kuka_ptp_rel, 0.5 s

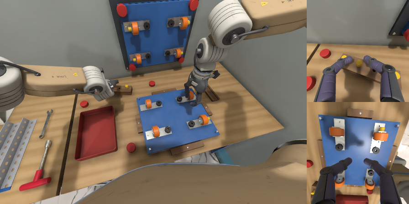R joints 117 36 -115 119 -72 13 -11, 348 -256 145, 0 0 -100, -100 -4 0, 29, tips 0 -23 146, 0 23 147. L joints 93 0 -126 74 -47 -43 -100, 611 121 87, 81 8 -58, 10 -99 0, 28, tips 0 23 146, 0 -22 146. Torso joints 513. Base. Camera 92 -19 552, 56 -14 -81, -25 -97 0

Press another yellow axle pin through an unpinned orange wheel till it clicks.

R: PTP_REL {A1 -0.10, A2 -0.02, A3 -0.04, A4 -0.04, A5 0.05, A6 -0.09, A7 -0.03}
R: GRIP(28.5)
L: PTP_REL {A1 -2.66, A2 -0.48, A3 -0.18, A4 -2.40, A5 2.17, A6 -0.92, A7 -2.10}
L: GRIP(28.7)
